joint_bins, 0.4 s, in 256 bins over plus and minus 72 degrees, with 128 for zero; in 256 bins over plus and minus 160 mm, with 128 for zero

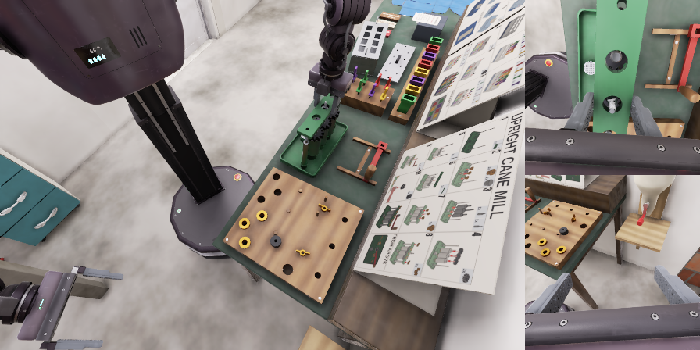R joints 49 87 -88 106 -10 23 55, 462 -282 213, 47 67 -57, 82 -57 0, 110. L joints 73 105 -100 121 -65 -9 -144, 264 447 188, 0 0 -100, 92 38 0, 48. Torso joints 828. Base. Camera 680 18 766, -47 20 -86, 53 84 -9

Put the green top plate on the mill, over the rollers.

128 128 128 128 128 128 128 255 126 127 126 126 132 127 127 82 128 128 128 128
